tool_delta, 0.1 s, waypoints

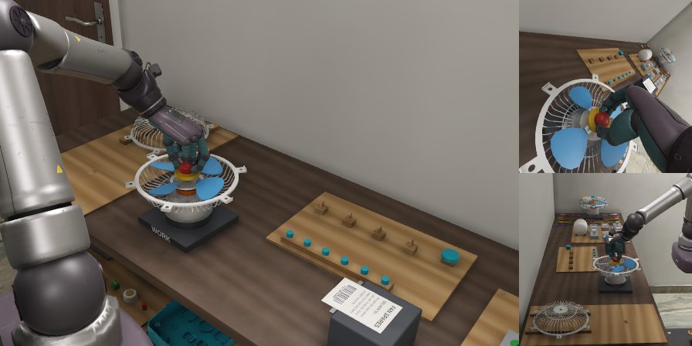R -138 599 1018, 0 100 0, 98 0 -17, 22, tips 15 28 124, 23 65 125, 7 66 125, -10 40 63, -21 40 56. Base. Camera 751, 2 52 86, 100 -3 0

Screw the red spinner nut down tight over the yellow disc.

R500500500500500551484t501516495i499492498m499491497r500500496l501501498 B500500500
